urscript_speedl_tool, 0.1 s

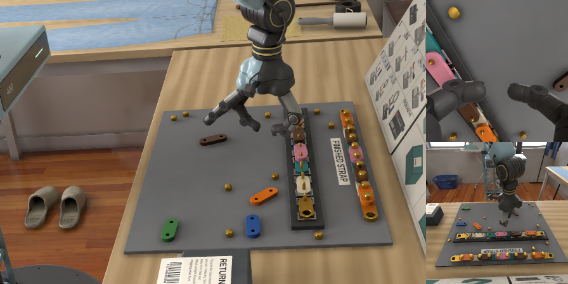R 55 685 1331, -6 100 4, -87 -7 48, 26, tips 0 -26 158, 30 124 157, 0 23 160, -30 123 159. Camera 1512, -4 47 88, 100 9 0

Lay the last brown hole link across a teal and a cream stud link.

speedl(in_tool([-0.003, 0.133, 0.010, 0.02, -0.06, 0.71]), a=5)
rq_move(211)
set_thumb([0.000, 0.000, 0.000])
set_index([0.000, 0.000, 0.000])
set_middle([0.000, 0.000, 0.000])
set_ring([0.000, 0.012, -0.013])
